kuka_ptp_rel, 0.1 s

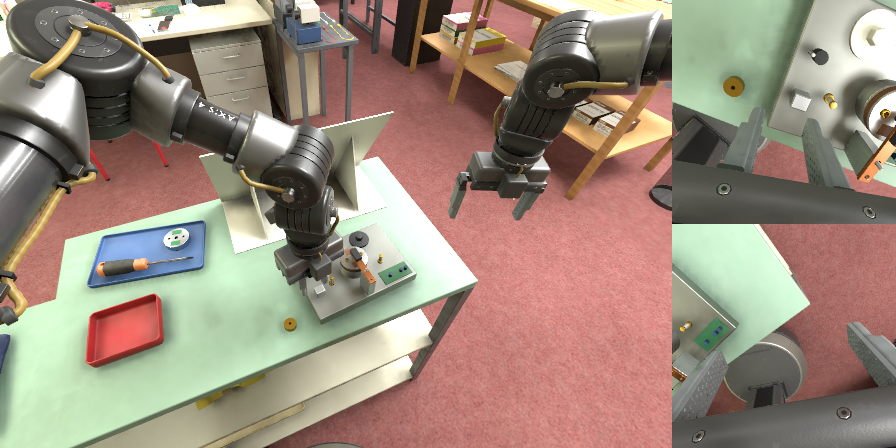R joints 114 29 -123 97 -67 18 -25, 555 -263 203, 0 0 -100, 0 -100 0, 110. L joints 101 4 -119 106 -60 3 46, 452 58 101, 0 0 -100, 59 -80 0, 36. Torso joints 716. Base. Camera 128 3 649, 66 2 -76, 3 -100 0

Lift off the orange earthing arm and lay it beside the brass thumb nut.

R: PTP_REL {A1 0.02, A2 -0.04, A3 0.03, A4 0.05, A5 -0.02, A6 -0.01, A7 0.08}
L: PTP_REL {A1 0.20, A2 -2.53, A3 0.13, A4 -5.49, A5 -0.21, A6 2.94, A7 -3.78}
L: GRIP(27.7)
